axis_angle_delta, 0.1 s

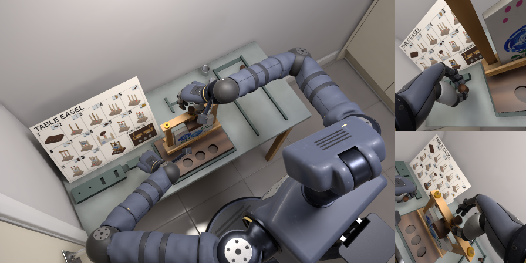R 503 -13 338, 0 0 -100, 95 31 0, 34, tips 15 23 125, 24 71 126, 6 72 125, -10 41 58, -22 41 52. L 495 183 134, 2 2 -100, -100 -5 -2, 17, tips 16 -31 124, 24 -63 125, 6 -63 125, -10 -43 56, -22 -42 51. Base. Camera 105 339 1405, 28 -27 -92, -67 -74 1

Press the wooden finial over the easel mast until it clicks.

right position: -0.1 0.0 0.5; gripper: 3.7; thumb: 0.0 -0.2 0.0; index: 0.0 0.3 0.0; middle: 0.0 0.2 0.0; ring: 0.0 -0.1 0.3; little: 0.1 -0.3 0.4
left position: 0.3 -0.6 4.9; rotation: 0.05 -0.05 -1.00 7.0; gripper: 0.2; thumb: 0.1 -1.1 -0.3; index: -0.1 0.5 -0.2; middle: 0.0 0.6 -0.2; ring: 0.0 0.1 0.1; little: 0.1 0.0 0.0
base: 0.0 0.0 0.0
